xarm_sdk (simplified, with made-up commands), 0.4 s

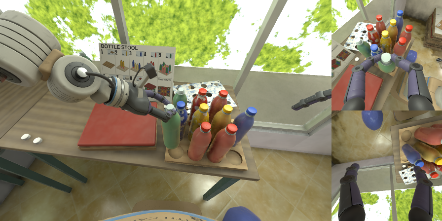R 332 -405 1127, 14 -5 -99, 29 96 0, 126, tips 0 -74 146, 0 74 147. L 360 2 1098, 35 -68 -65, -89 -45 0, 19, tips 0 17 146, 0 -19 146. Base. Head 2 49. Camera 97 2 1393, 65 3 -76, 4 -100 0
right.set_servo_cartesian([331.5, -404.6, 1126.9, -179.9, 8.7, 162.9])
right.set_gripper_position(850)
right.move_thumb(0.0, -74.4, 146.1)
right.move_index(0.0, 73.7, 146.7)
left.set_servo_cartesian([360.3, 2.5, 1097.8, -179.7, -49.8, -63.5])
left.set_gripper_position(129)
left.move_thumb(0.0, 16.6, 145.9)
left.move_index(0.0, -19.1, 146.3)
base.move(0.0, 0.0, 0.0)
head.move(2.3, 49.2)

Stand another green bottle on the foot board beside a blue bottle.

right.move_index(0.0, 73.6, 146.8)
left.set_servo_cartesian([352.2, -29.3, 1058.8, -179.9, -49.8, -68.6])
left.set_gripper_position(30)
left.move_thumb(0.0, 7.5, 142.6)
left.move_index(0.0, -5.6, 141.6)
base.move(-0.1, 0.0, 0.0)
